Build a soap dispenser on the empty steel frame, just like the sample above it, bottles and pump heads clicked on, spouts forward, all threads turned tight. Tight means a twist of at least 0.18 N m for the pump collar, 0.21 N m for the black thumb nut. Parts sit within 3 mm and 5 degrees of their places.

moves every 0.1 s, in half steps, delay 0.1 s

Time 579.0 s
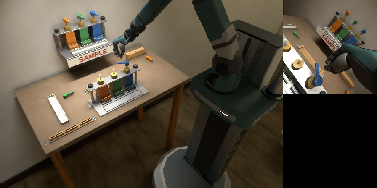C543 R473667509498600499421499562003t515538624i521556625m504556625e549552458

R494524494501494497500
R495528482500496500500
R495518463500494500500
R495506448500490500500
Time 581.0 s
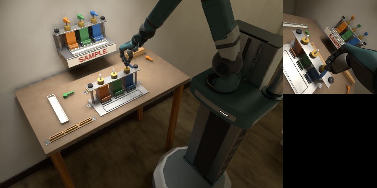C543 R483667496500600500418500557004t515537624i521556625m504556625e555546450

R497508528
R500512512500502500500
hold
R501504502m500501500
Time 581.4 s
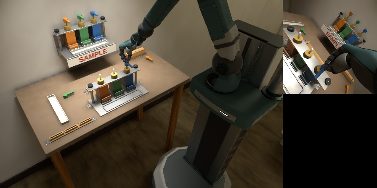C543 R482669501500600500419500559003t515537624i521556625m504555625e553548454

hold
Ri500500501
R500504500
Rm500501501
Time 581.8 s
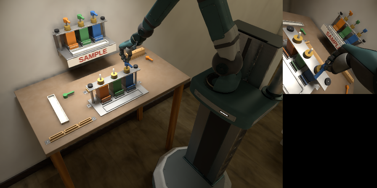C543 R482669501500600500419500559003t515537624i521556625m504556625e553548454

hold
hold
R502512499
R502518499i500502500
R503522498
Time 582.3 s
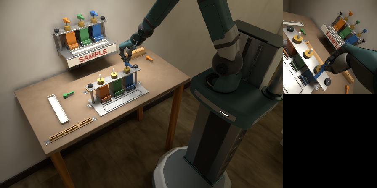C543 R482669501500600500419500559003t515537624i521555625m504556625e553549454

R503526498t499501500
hold
Ri500502501
R502516499t499501500i500502501m500501501
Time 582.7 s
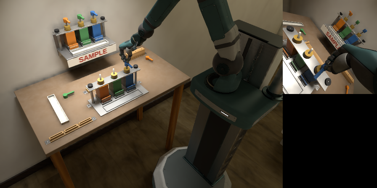C543 R482669501499600501419499559004t515537624i521555625m504556625e552549454

R502508499
R502500499i500503501
R502492499
R500492500
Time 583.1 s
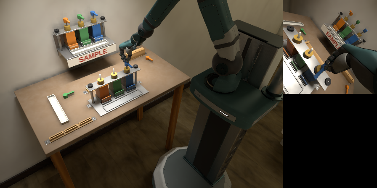C543 R482669501500600500419500559004t515538624i521556626m504556625e553548454

Ri500499500
Rt501499500i500498499
R500500500m500500499
Rt500494500i500504499m500505499
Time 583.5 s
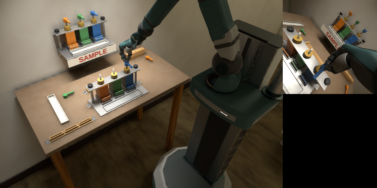C543 R482668501500600500419500559004t515538624i521556626m504557626e554548454

R500500500506492498500t500483500i500517500m500516500
R499500498511484495500t500481500i500519500m500517500
R498500497515478493500m500514500
R498500497516474492500
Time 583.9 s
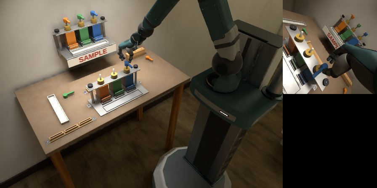C543 R482668501502600505415499553035t515522625i521572625m504572625e553548453

R498500497518474491500
R498502497518474491500
R500506496517474494500
R500512496516478495500
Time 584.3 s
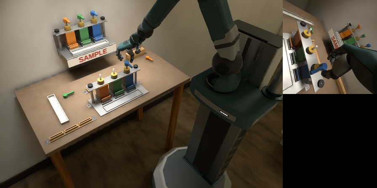C543 R482668501506598519406499534043t515517624i521576625m504576625e553548453

R499522498511484495500
R499530498507490496500
R499526498503494498500
R502518499
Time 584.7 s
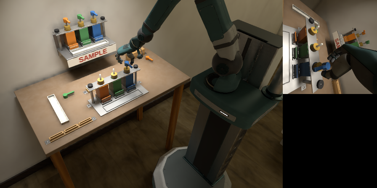C543 R482673501507596527403500524044t515517624i521576625m504576625e550550454

R502508499
R500504500
hold
hold
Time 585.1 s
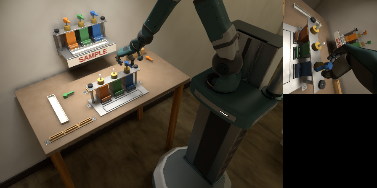C543 R482675501507596528403500524044t515517624i521576625m504576625e549551455

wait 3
Rt500506500i500496500m500495500
hold
Ri500496500
Rt500504500i500496500m500495500
Rt500504500i500496500
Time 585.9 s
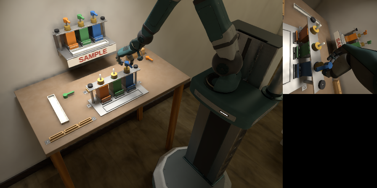C543 R482675501507596528403500524034t515523624i521572625m504572625e549551455

Rt500504500i500496500m500495500
Rt500504500i500496500m500495500
Rt500499500i500496500m500495500
Ri500496500m500495500
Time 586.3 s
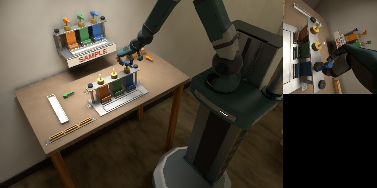C543 R482675501507596528403500524026t515526625i521567625m504566625e549551455

Ri500496500m500495500
Ri500496500m500495500
Ri500496500m500499500
Ri500496500m500501500
Rt500502500i500499500m500499500
Rt501507499i500498499m500497499
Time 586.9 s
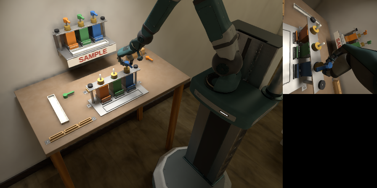C543 R482675501507596528403500524021t515525625i521561625m504561626e549551455

Rt501511498i500495498m500495498
Rt501512497i500493498m500495498
Rt501510498
R502498499
R502494499m500495498
R502492499t501510498
Rt501511497i499493497
R501494502t501512497i499492497m501494498
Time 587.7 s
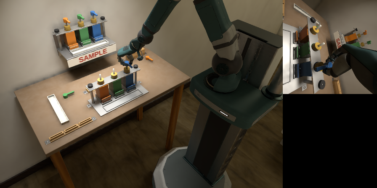C543 R482674501507596528403500524019t515527624i522560625m504560626e549551455

Rt501513497
hold
Rt500507499i500496499m500497499
R502496499t500500499i500501500m499500500
Rt500498500i500502500m499502500
Rt500496500i500504500m500504500
R501486502t500491500i500512500m500512499
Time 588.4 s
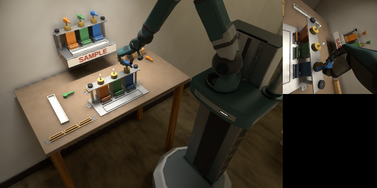C543 R482674501506596528403500524022t515525624i521562625m503562626e549550455

R499466503499502498500t500479499i500524500m501521499
R493464507492506495500t500471500i500532500m500526500
R485486514484510489500t500472499i500532499m500530501
R477506520480514487500t500482498m500525499
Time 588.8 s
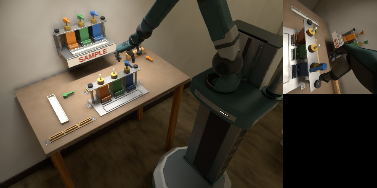C543 R481668502509597524404503526074t515500625i521591626m504586626e552548453

R474512522479516485500
R475510521479516485500
R477510520479516485500m500502500
R477512520480518484500
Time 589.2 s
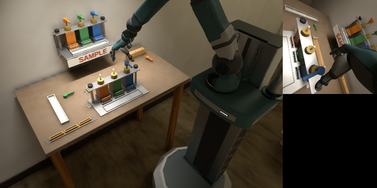C543 R477671506522597506408519536096t515488623i521605625m504606625e546553457

R476512522481518486500
R476512522483518485500
R477512520482518483500
R477512520482518483500
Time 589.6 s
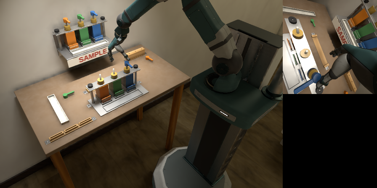C543 R472673509534593488417535543096t515487623i521605625m504607625e539561463

R476512522485518484500
R478516521485518484500
R479520518485516484500
R486532511489512486500
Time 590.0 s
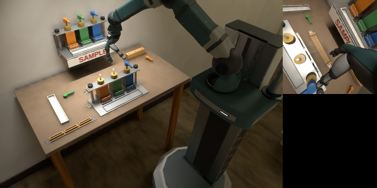C543 R467676513542586472429551548096t515487623i521605625m504607625e531573470

R497548502
R508550495
R515542490
R514532489
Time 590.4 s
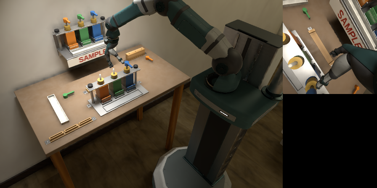C543 R467685513545583467433556549096t515487623i521605625m504607625e527582474

R509526492
R507522496
R503520498
R502522499
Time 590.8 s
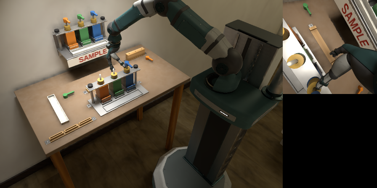C543 R469690512545583467433556549096t515485622i521605625m504607625e527582474

R502526499t501505502
R505524497t501508503
Rt501512505
R506508494t501515506
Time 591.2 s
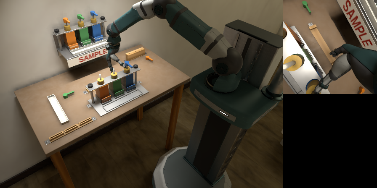C543 R469693512546582466434558549096t515478619i521605625m504607625e526585475

R506498494t501518506
R505490497t502518506
R503486498t502517505
R497482502t502515504
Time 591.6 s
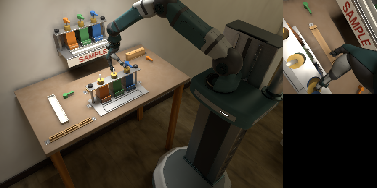C543 R469690512546582466434557548096t515486622i521605625m504607625e526584474

R490478506
R485480510
R487484509t499495499
R492490505t499490498
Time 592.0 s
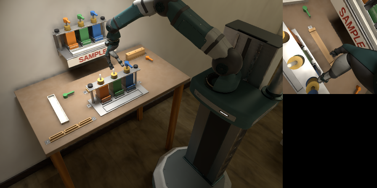C543 R467687513545583467433556549092t517499626i521605625m504607625e527582474

Rt499490498
hold
hold
hold
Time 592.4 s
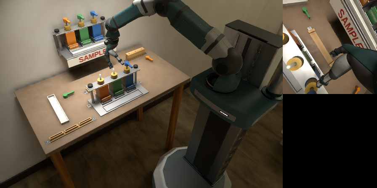C543 R467686514545583467433556549096t515489623i521605625m504607625e527583474

hold
R500500500500502500500
hold
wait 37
R506486513502506503500t500506501i500497501m500496500
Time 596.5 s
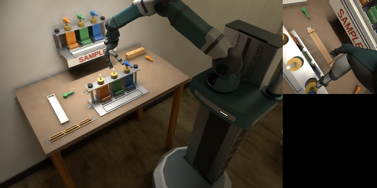C543 R467686514545583466434556550096t515488623i521605625m504607625e527583474

R512478530504512507500t500517502i500488501m500488500
R521492548506520510500m500488500
R528512563509526513500t499513500i500490499m500488500
R531522568510530515500t500510499i500491499m500488500
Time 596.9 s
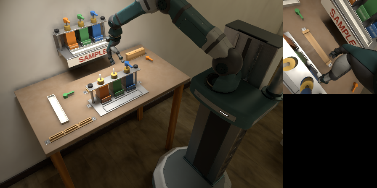C543 R469684520538586465436551557079t516501625i521594626m504597625e530580476

R536524567510530515500t500510500i500489500m500488500
R539524568511530517500t500507500i500494500m500489500
R541524568511530517500i500495500m500495500
R543524567511530517500t499500500i500499500m501500500
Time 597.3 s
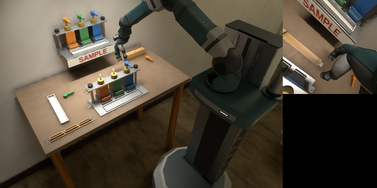C543 R475689534520592465446540574055t515513625i521583626m504583625e535580481

R545524566511530517500t500505500i500496500m500499500
R548524567511530517500t500501500i500499500
R551526565511528517500t501506499i500495499m500496499
R553526564512528516500t500498500i500499500m500498500
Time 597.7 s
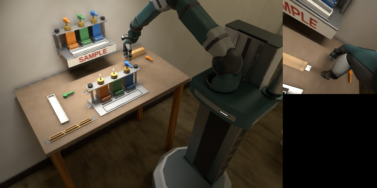C543 R484694549501595470460528587049t515516625i521580625m504581625e541581487

R555526564512528516500t500498500
R559526562511530517500
R560526561512530519500
R562526560514528517500
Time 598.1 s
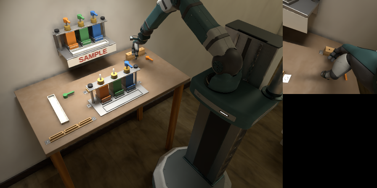C543 R494700563484597480478516596048t515515624i521579625m504579625e547583493

R564528559514528517500
R563526557512526516500
R561524551512524516500
R552520540510520512500
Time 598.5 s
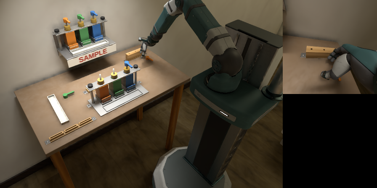C543 R507705576469595493497506600049t515515624i521579625m504579625e553588499

R539518527506514510500
R522514517504508507500
R510514508
R504508502
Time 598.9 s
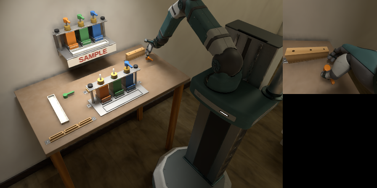C543 R515709582461592503508500600049t515515624i521579625m504579625e556592502

R503504501500500500500
hold
hold
hold
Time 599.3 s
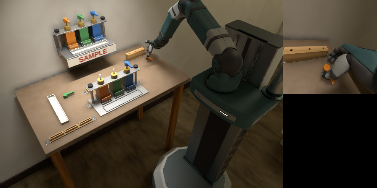C543 R515711583461592503508500600049t515515624i521579625m504579625e557593503

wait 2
R500514500t500505500i500495500m500495500
R498526501
R498526501i500495500m500495500
R500516500t500504500i500495500m500495500
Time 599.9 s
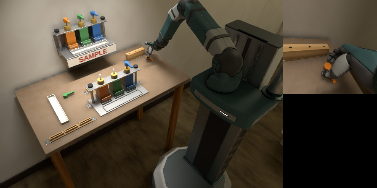C543 R515714583461592503508500600041t515519624i521575625m504574625e556595504

R502508499t500504500i500495500m500495500
Rt500504500i500495500m500495500
Rt500504500i500495500m500495500
Rt500504500i500495500m500495500
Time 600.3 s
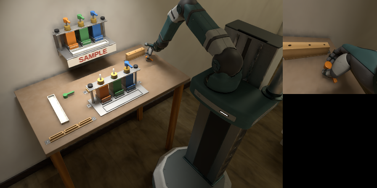C543 R515716583461592503508500600031t515523624i521569625m504568625e556597504

Rt500504500i500495500m500495500
Rt500504500i500495500m500495500
Rt500505500i500495500m500495500
Rt499500500i500494500m500499500
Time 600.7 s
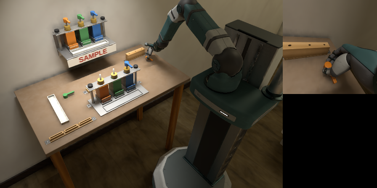C543 R515716583461592503508500600021t516527625i521563626m504563626e556597504

Rt500503499i500498499m500499499
R500500500t500508498i500497498m500498498
Rt501513497i499495498m500497499
Rm500496499
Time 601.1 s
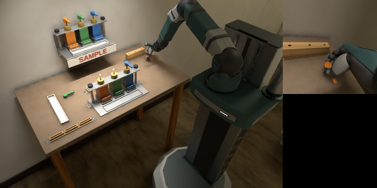C543 R515716583461592503508500600020t515527624i521562625m504562625e556597504

R499496498i499493498
R491474489500498500500m500495498
R479452478500496500500
R461446458500490500500i500493498
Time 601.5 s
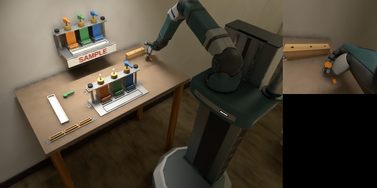C543 R514712581461592503507500600019t515528624i521562625m504562625e556595503

R448448441500488500500
R442448432500486500500
R444448431500486500500
R445448428500486500500
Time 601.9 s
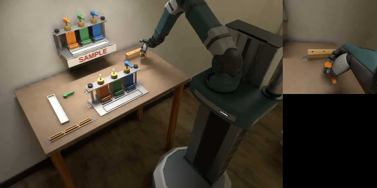C543 R503700569461592500498499600019t515528624i521561625m504562625e552583496

R445448426499486498500
R449448424499484498500
R452448424500486500500
R453446423498486501500
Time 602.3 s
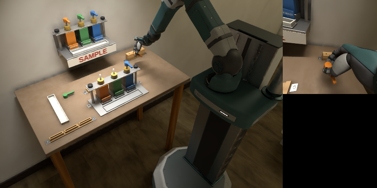C543 R493689553462592496487499599019t515528624i521561625m504562625e549572486

R457446421497486499500
R460446419499484498500
R462446418500484500500
R463446417500484500500
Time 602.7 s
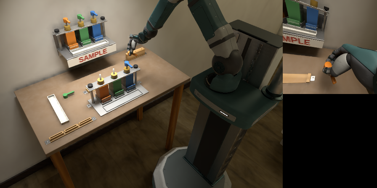C543 R484678537462592491476500597019t515528624i521561625m504562625e549562475

R466446417498486501500
R470446420497486499500
R475448424499486498500
R482460438500488500500
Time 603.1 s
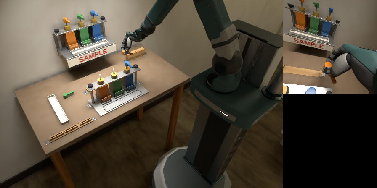C543 R478666520464592487466500594019t515528624i521561625m504562625e552553463

R485474455500492500500
R490492473
R493504485500498500500
R497506492500498500500
